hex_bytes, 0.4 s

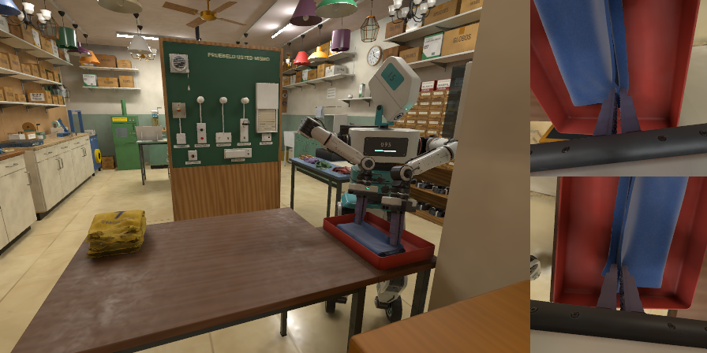R 421 471 1086, -12 97 -22, -92 -19 -34, 6. L 489 469 894, -10 96 -26, 92 19 33, 7. Base. Camera 1306, 0 24 97, 100 0 0

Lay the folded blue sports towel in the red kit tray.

7FC7EE8198257FE81FF5680780E81A7D98007FAF76800800800
